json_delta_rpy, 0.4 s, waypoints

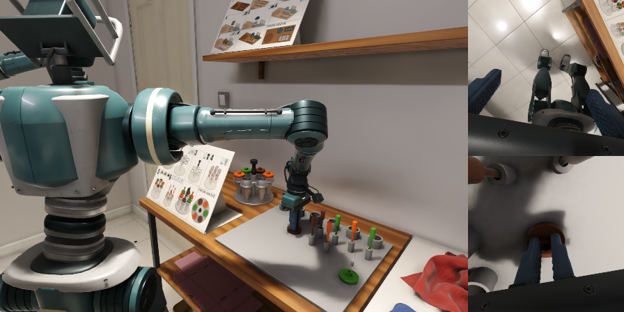R 258 -568 33, 0 1 -100, -78 62 1, 14. L 309 171 389, 0 0 -100, 0 -100 0, 110. Base. Camera -552 -432 511, 96 8 -28, 8 -100 -1

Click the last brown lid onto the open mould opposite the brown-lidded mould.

{"right": {"position": {"x": 5.8, "y": 7.2, "z": 13.0}, "rotation": {"roll": -0.1, "pitch": 0.0, "yaw": 2.0}, "grip": 0.00}, "left": {"position": {"x": 0.0, "y": -0.2, "z": 0.1}}}
